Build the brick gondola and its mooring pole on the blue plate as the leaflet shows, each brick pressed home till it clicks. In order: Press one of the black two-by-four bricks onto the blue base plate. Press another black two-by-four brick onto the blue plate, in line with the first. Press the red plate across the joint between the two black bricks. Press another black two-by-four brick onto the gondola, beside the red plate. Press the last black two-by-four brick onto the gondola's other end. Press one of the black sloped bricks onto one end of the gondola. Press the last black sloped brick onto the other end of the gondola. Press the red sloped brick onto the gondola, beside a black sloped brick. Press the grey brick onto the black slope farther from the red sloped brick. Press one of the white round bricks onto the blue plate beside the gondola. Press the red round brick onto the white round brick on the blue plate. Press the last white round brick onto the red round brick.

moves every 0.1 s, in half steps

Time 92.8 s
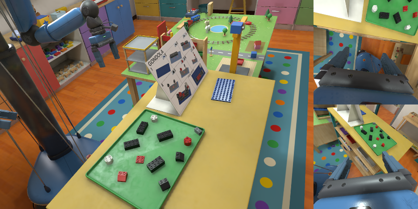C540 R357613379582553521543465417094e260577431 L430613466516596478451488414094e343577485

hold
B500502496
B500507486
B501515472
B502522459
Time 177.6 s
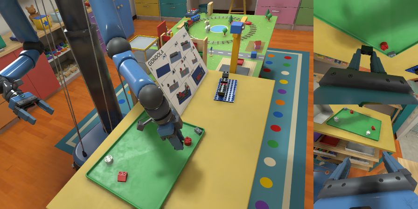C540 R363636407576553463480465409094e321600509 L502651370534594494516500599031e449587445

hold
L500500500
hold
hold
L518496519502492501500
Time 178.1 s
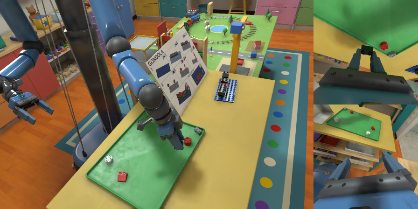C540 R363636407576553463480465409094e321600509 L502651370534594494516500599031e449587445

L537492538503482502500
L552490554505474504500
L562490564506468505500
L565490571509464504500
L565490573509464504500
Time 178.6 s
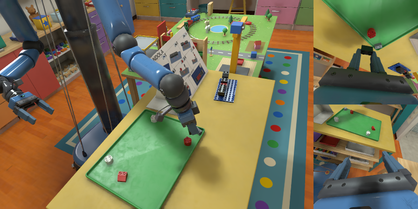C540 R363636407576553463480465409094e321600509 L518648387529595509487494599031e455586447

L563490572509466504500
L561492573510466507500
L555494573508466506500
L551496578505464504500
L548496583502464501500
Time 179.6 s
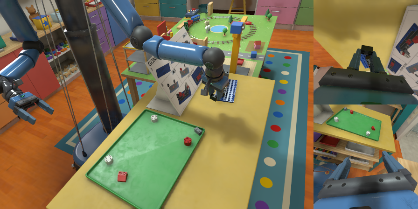C540 R363636407576553463480465409094e321600509 L547647433515595528428491568031e471584459

L544504588499466492500
L543506589499464492500
L542508591499464492500
L539512584499468492500
L530514567499474492500
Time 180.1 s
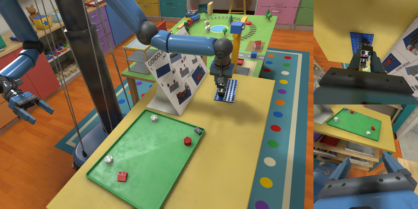C540 R363636407576553463480465409094e321600509 L558650457512594531409498542031e477583468

L521516546500482493500
L509514522500490497500
R500500500 L502512504
L500508500
L500504500
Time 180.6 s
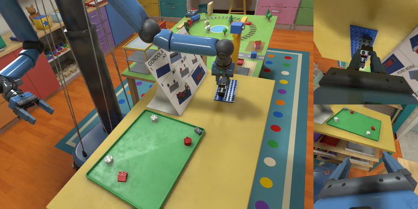C540 R363636407576553463480465409094e321600509 L560653461512594532407500535031e480582470

hold
hold
hold
L500510497503502500500
L500522497
L500522497
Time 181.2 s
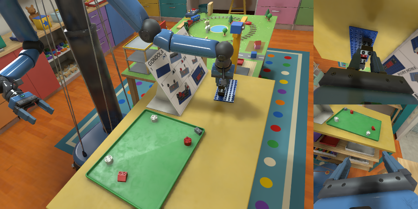C540 R363636407576553463480465409094e321600509 L560656461512594533407500536031e480582469

L501516498
L500512500
L500508500
L499508502
L497512500
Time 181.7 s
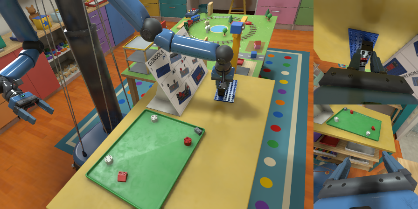C540 R363636407576553463480465409094e321600509 L560659461513594533407500536031e482581469

L494520501500500503500
L493526502
L496522502
hold
hold
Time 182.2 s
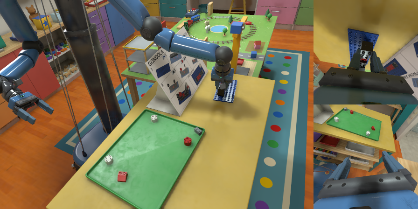C540 R362636408576553463480465409094e321600509 L560660461512594533407500536031e483580468

L497510500
L498502499500500500513
L500500500
hold
hold
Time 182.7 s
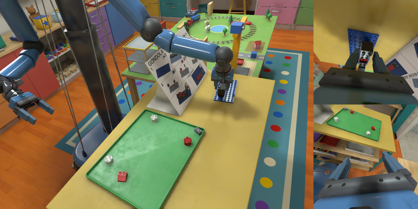C540 R363636407576553463480465409094e321600509 L560660460512594533407500537044e482581469

hold
hold
hold
hold
L500476497500502500500
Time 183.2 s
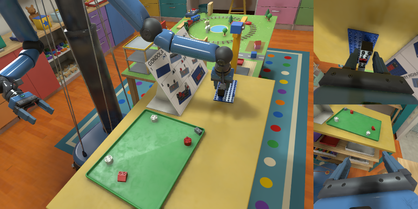C540 R363636407576553463480465409094e321600509 L560659461512594533407499537044e482581469

L496448492500508503500
L488426473500526507500
L479416452499544512504
L469424434500552513500
L463434422500552513500
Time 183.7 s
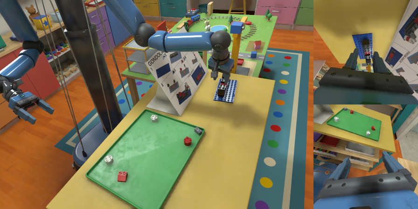C540 R363636407576553463480465409094e321600509 L554639448515595528425493566044e475585468

R500500500 L459446415502550511500
L456454412503552510500
L450460410501554508500
L447464411500554507500
L446470412501552506500
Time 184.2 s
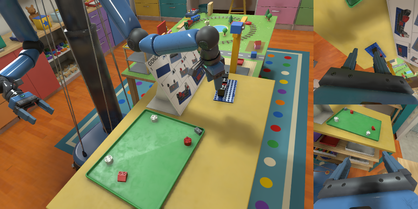C540 R363636407576553463480465409094e321600509 L541627424520596520467488594048e468587460

L443474413500552503500
L440478413497552498500
L435484414495550496500
L429490417494548498500
L425494419493548500500
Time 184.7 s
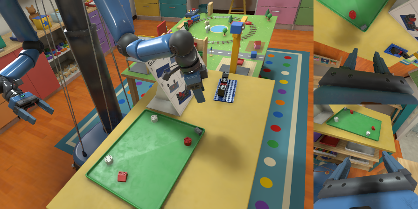C540 R363636407576553463480465409094e321600509 L523623400528596505515491598048e458589456

L419500425493550500500
L415504429492552501500
L413510433492552504500
L409514435492552504500
L407518438492552504500
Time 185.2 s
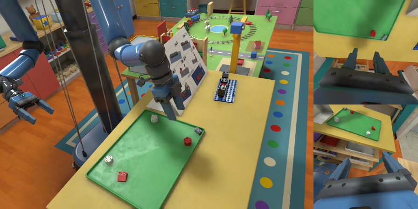C540 R363636407576553463480465409094e321600509 L498625381524596484561498579048e448592456

L406520442495552506500
L406524445498552509500
L405528447502550511500
L405532449504550508500
L409538452508552503500
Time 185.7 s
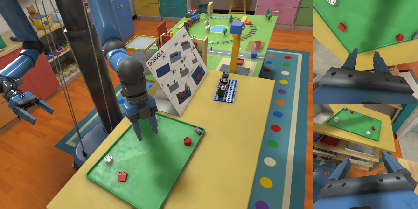C540 R363636407576553463480465409094e321600509 L474632367508597478589502545048e442592453

L412542454507550500500
L412546457506550499500
L414550458504550498500
L422554461504546498500
L442548471503536500500
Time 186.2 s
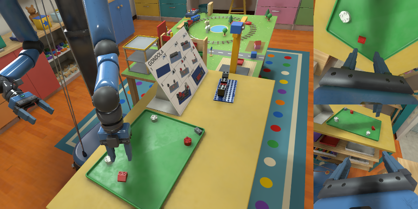C540 R363636407576553463480465409094e321600509 L449647354500598483600500495048e436588444

L462540484502524501500
L482532491500512500500
L497524498
L500510500
hold
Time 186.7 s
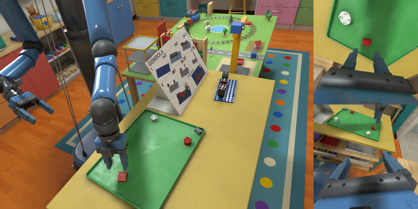C540 R363636407576553463480465409094e321600509 L445654352498599483599500487048e435587441

hold
hold
R500504500 L502504501
R500518500e500518500 L502518501e502518501
R500532500e500536500 L500534500e500536500
R500538500e500544500 L500540500e500544500
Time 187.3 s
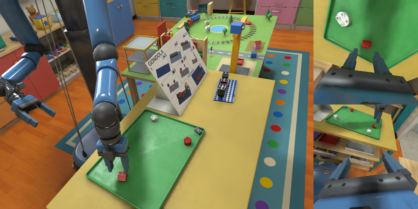C540 R363641407576553463480465409094e321604509 L445659353498599483599500487048e435591441

R500534500e500536500 L500532500e500538500
R500522500e500522500 L500520500e500524500
hold
hold
hold
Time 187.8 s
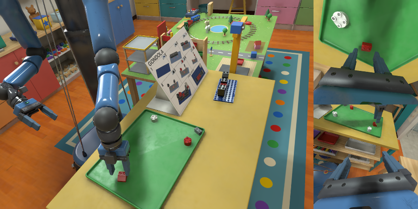C540 R363645407576553463480465409094e321609509 L445663352498598483599500487048e435596441

hold
hold
L500520500499502502500
L500540500500504503500
L500538500
L500526500500500500460
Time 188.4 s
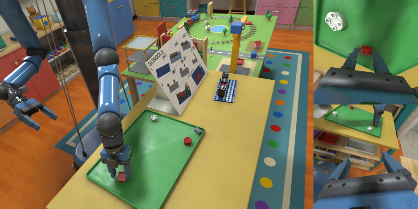C540 R363645407576553463480465409094e321609509 L445669352497599483599501485048e436595440

L499514502500500500460
L500504500500500500460
L500502500
hold
hold
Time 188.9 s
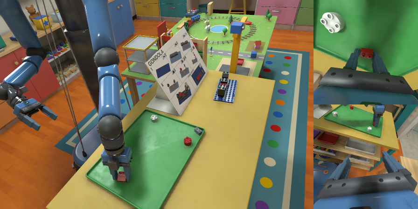C540 R363645407576553463480465409094e321609509 L445671352497599483599501486034e436594439

L500498500500500500466
L500494500
L502488501
L513474502
L530460503
